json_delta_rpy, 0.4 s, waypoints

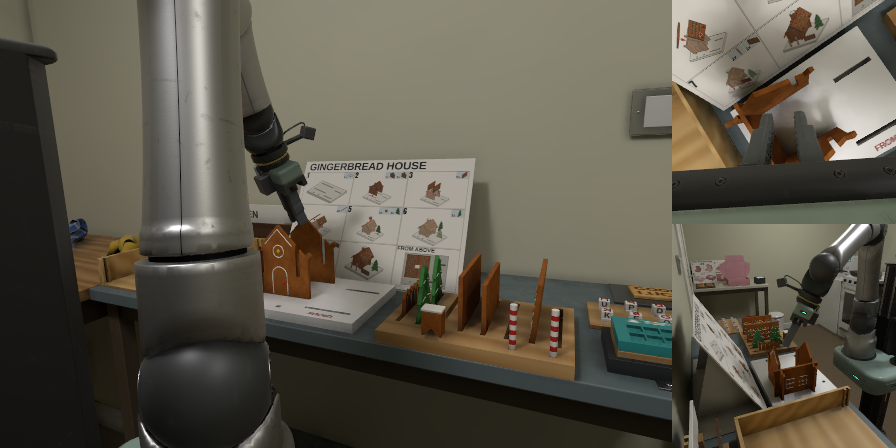R 499 200 165, 41 -11 -90, -46 -88 -11, 20. Base. Camera -213 -270 299, 87 47 -18, 47 -88 -4

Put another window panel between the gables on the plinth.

{"arm": {"position": {"x": -10.7, "y": -63.9, "z": 7.4}, "rotation": {"roll": 5.4, "pitch": 1.1, "yaw": -24.4}}}
